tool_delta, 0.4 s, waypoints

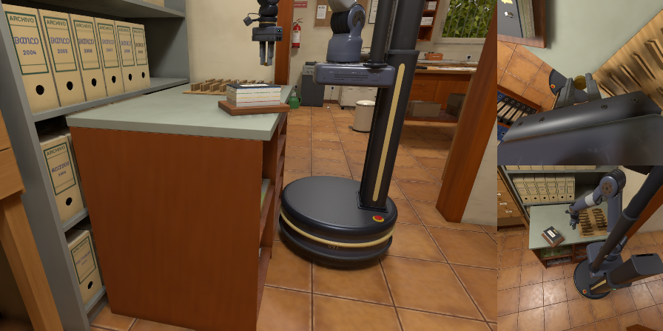R 68 43 1164, 0 100 1, -73 0 68, 23. Base. Camera 968, 1 38 93, 100 -1 0

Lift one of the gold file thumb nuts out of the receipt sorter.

R602434501500501479477 B500500500
